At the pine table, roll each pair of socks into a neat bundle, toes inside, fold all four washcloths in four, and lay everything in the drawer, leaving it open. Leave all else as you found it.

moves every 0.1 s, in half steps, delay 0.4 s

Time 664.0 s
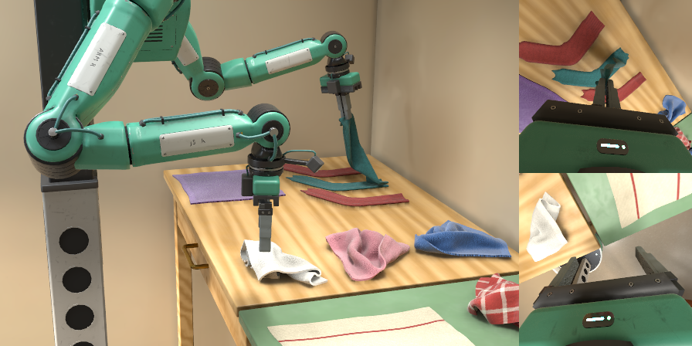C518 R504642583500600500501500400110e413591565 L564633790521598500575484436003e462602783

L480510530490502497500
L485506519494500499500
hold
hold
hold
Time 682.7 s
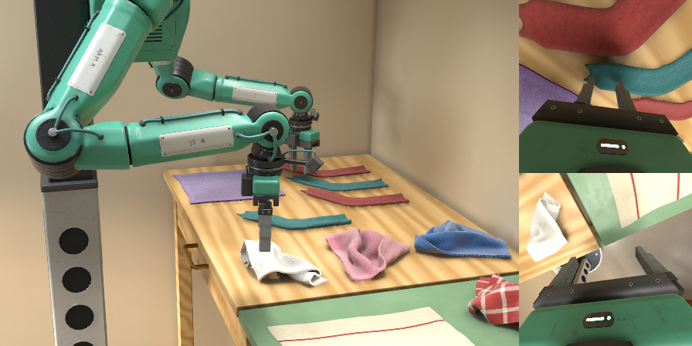C518 R504642583500600500501500400110e413591565 L532676795500600500575500434041e440604795

L498504499
L498500499500500500497
hold
hold
hold
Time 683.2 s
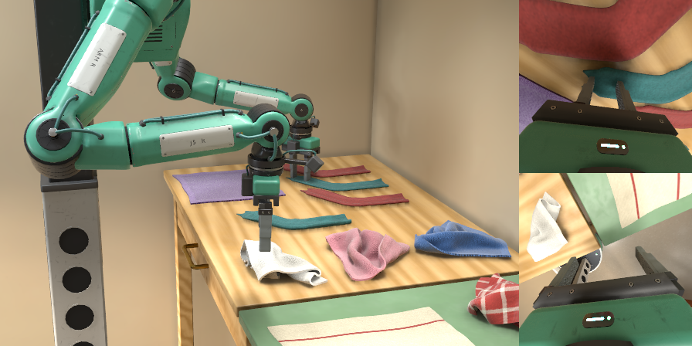C518 R504642583500600500501500400110e413591565 L532681795500600500575500434041e441604793

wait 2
L498502499
L498504499500500500503
L497504501
L497504501500500500495
hold
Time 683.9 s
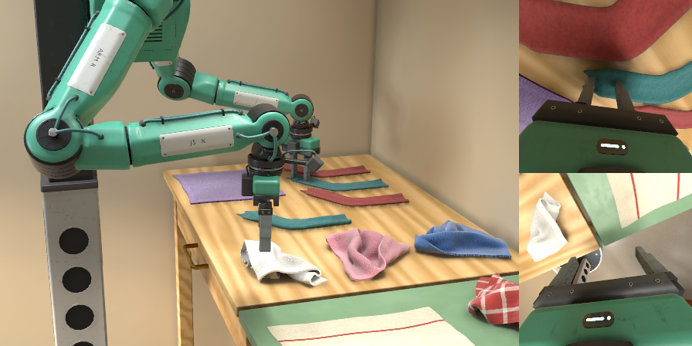C518 R504642583500600500501500400110e413591565 L532681795500600500575500434038e441604793

L497504501500500500496
hold
hold
hold
L497504501500500500495
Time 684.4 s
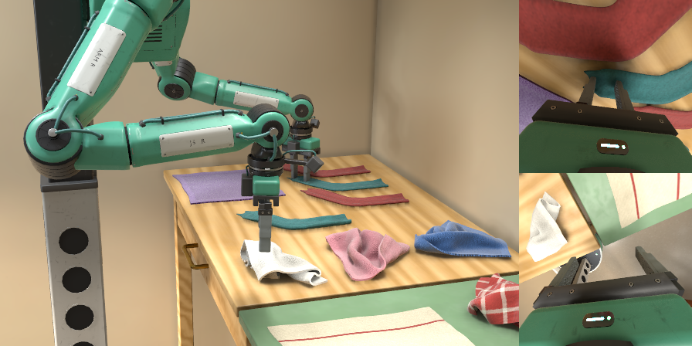C518 R504642583500600500501500400110e413591565 L532681795500600500575500434036e441604793

hold
hold
hold
L497504501500500500495
hold
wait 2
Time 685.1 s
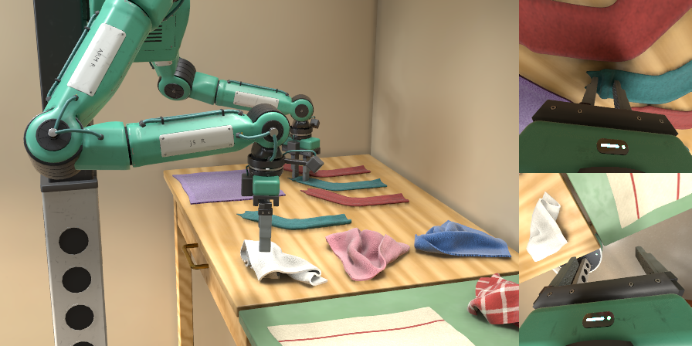C518 R504642583500600500501500400110e413592565 L532681795500600500575500434029e441604793

L496504500500500500495
hold
hold
hold
L497504501500500500495
hold
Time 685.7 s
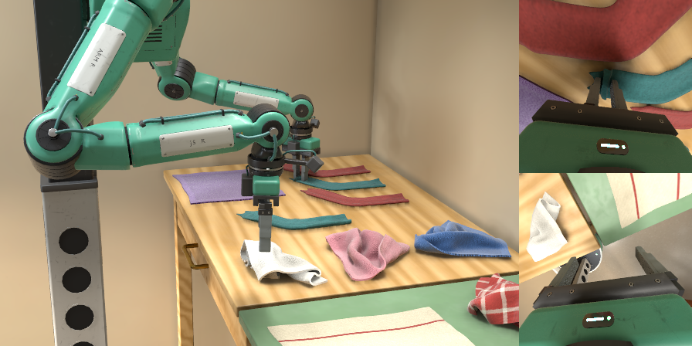C518 R504642583500600500501500400110e413592565 L532681795501600500575500434020e441605793

hold
hold
L496504500500500500495
hold
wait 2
L496504500499500502497
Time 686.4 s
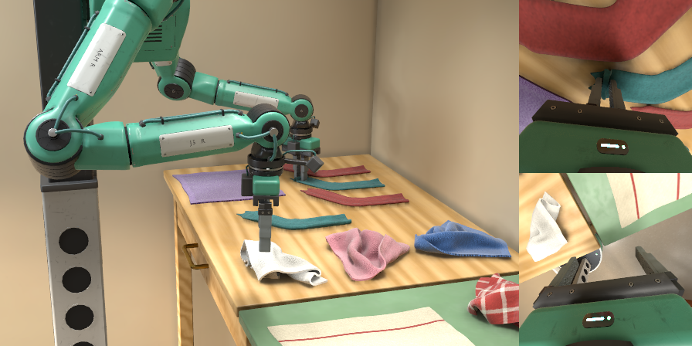C518 R504642583500600500501500400110e413592565 L532681795501600500575500434010e441605793

hold
hold
hold
L497504501500500500497
hold
hold
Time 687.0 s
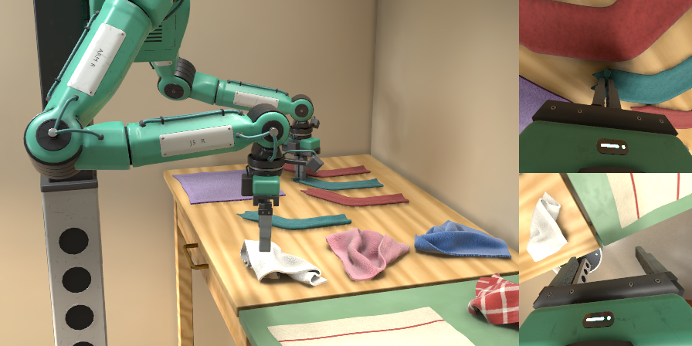C518 R504642583500600500501500400110e413591565 L532681795500600500575500434005e441605793

hold
hold
L496506500500500500504
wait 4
L502472496
L506442492
L515426490
L518426487499500497500
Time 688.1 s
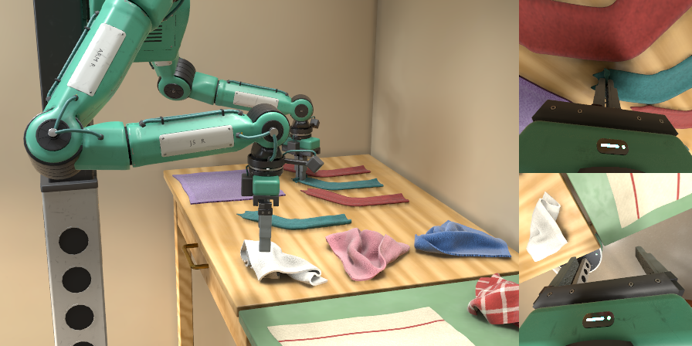C518 R504642583500600500501500400110e413592565 L532681795501600500575499433003e441605793

L525426484498500495500
L528430481498500492500
L532434478498500492500
L535436478498500492500
L539434478496500491500
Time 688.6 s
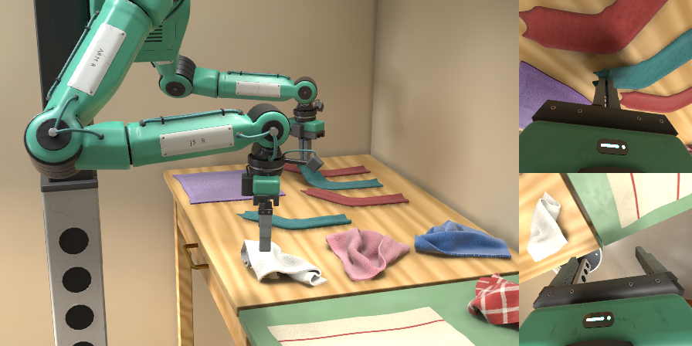C518 R504642583500600500501500400110e413591565 L536666792502600500575498433003e442603795

L540436476496500491500
L541436479499500493500
L541434483501500494500
L544432489
L548430491503500499500
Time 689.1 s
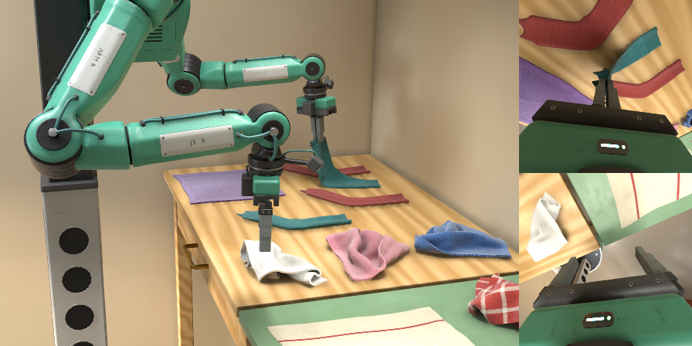C518 R504642583500600500501500400110e413591565 L547646786510599497574490434003e449601795

L549430492
L548430494503500499500
L545434492503500499500
L539440487503500499500
L530450477503500499500e543474491
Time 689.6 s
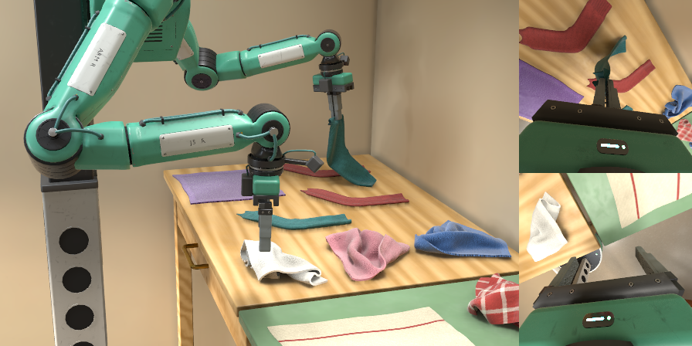C518 R504642583500600500501500400110e413591565 L560628783513599499574490433003e463596794

L525458470503500499500
L523462458
L523464444
L522468433
L520470432
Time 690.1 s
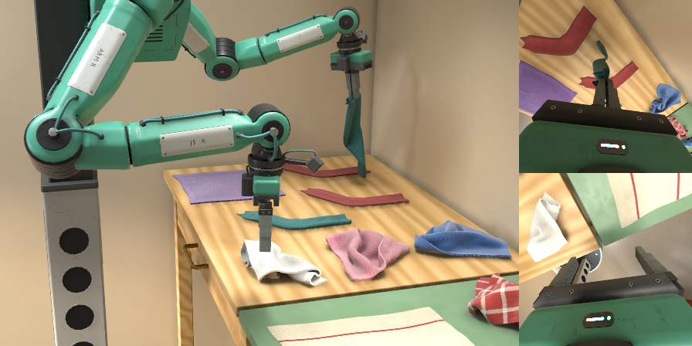C518 R504642583500600500501500400110e413591565 L570614778513599501574491433003e476589791

L513482455
hold
hold
hold
hold
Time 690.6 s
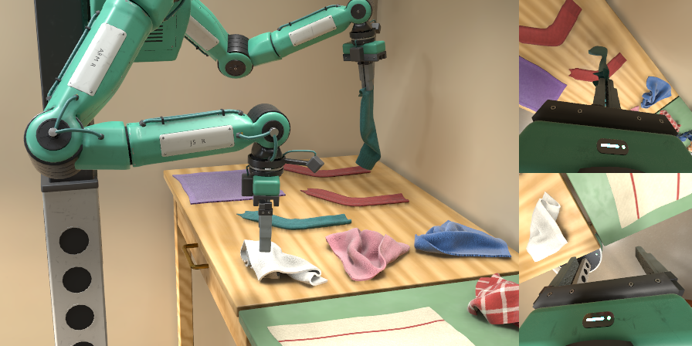C518 R504642582500600500501500400110e413591565 L577606762513599501574491433003e485586782

hold
L507492465
L516484431499498497500
L519486417
L519494422
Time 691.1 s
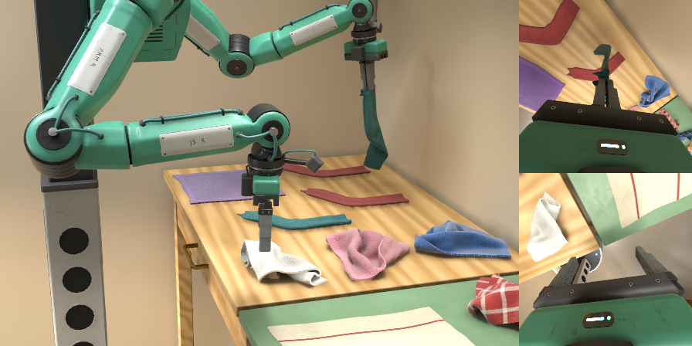C518 R504642583500600500501500400110e413591565 L576606763513599501574491433003e485586782

L517498421
L516498418
L517500416e527486449
L515502415
L514502419
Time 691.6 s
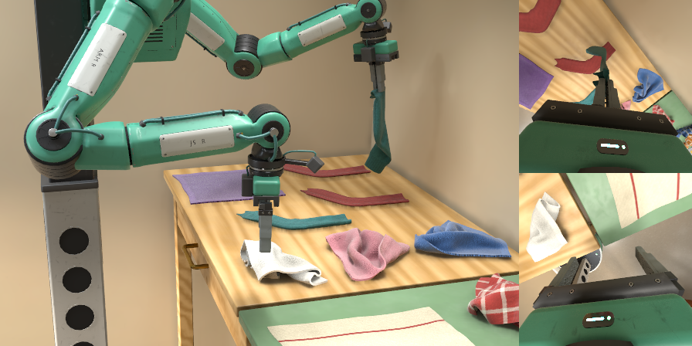C518 R504642582500600500501500400110e413591565 L582604742514599501574490434003e492585770

L511504424
L508504434
L503508443
L491518452
L478532457
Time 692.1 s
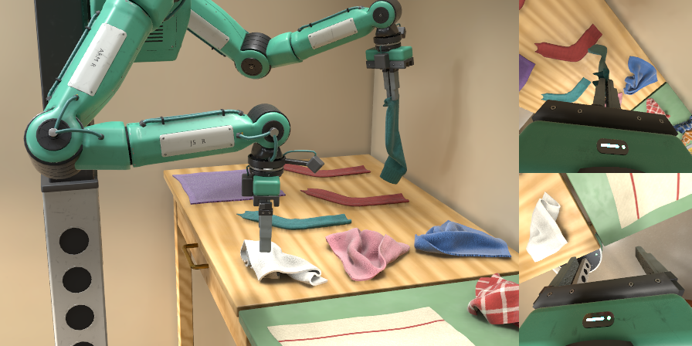C518 R504642582500600500501500400110e413591565 L587606720514599501574490434003e499582755

L461544463
L444548468
L436542475e460544503
L431530481
L427524484
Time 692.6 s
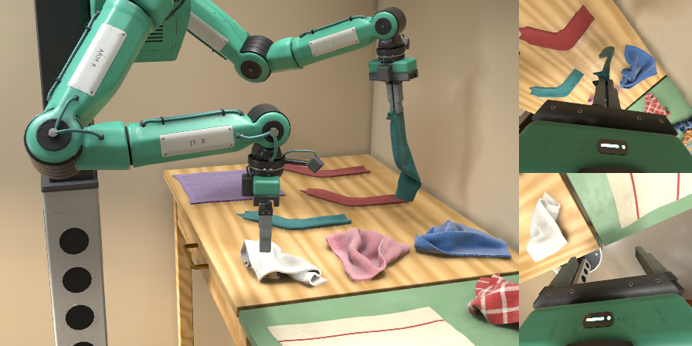C518 R504642583500600500501500400110e412591565 L585611708514599501574490434003e498583748

L424522485
L425520483
L424520485
L424520489
L426522490e455530512
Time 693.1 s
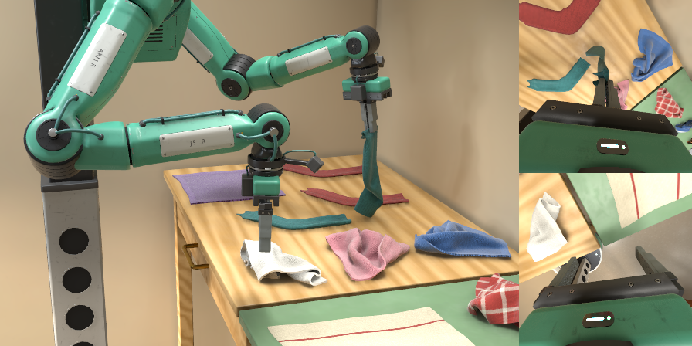C518 R504642583500600500501500400110e413591565 L566622700515599501574490434003e484597749

L425522492
L429518496
L454510498
hold
hold
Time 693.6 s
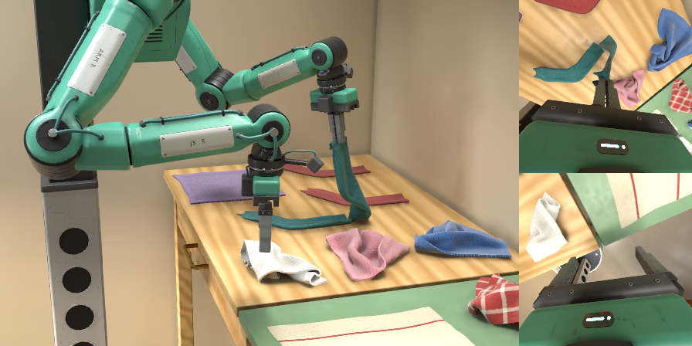C518 R504642583500600500501500400110e413592565 L546628697515599502574490434003e471607751

hold
hold
hold
hold
hold
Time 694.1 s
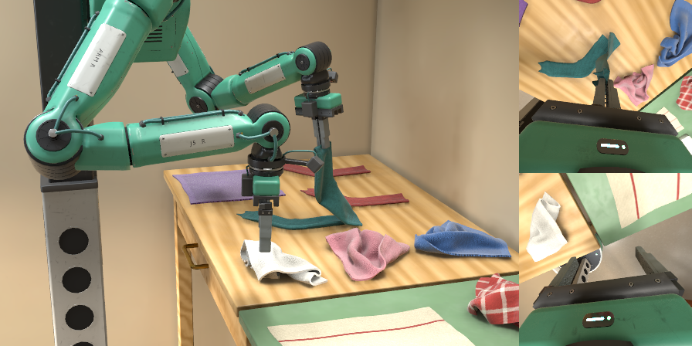C518 R504642582500600500501500400110e413592565 L541629696514599501574490434003e467609752

hold
hold
hold
hold
hold
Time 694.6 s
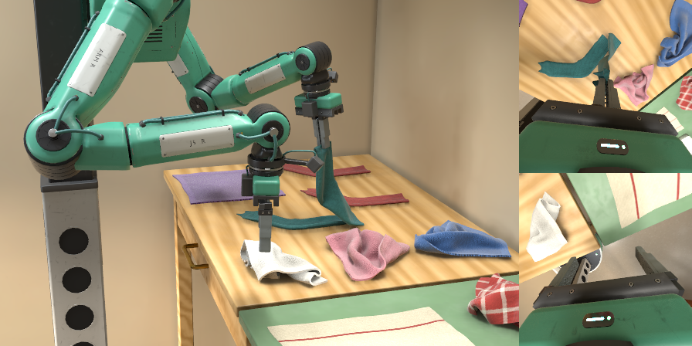C518 R504642583500600500501500400110e413592565 L541629696514599501574490434003e467609752

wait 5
L480514499
L464528495
L457536495
L460534499
L462536500
L463536501
